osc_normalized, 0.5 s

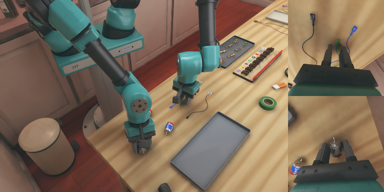R 716 -83 772, 27 -13 -95, -15 -98 10, 41. L 611 183 773, -2 2 -100, -93 -38 1, 22. Camera 1091 -230 1445, -63 29 -72, 48 88 -6

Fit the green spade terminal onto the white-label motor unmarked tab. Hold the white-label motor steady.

[0.000, 0.000, 0.000, 0.000, 0.000, 0.000, 0.14, -0.001, -0.001, -0.060, -0.001, 0.000, -0.014, 0.52]
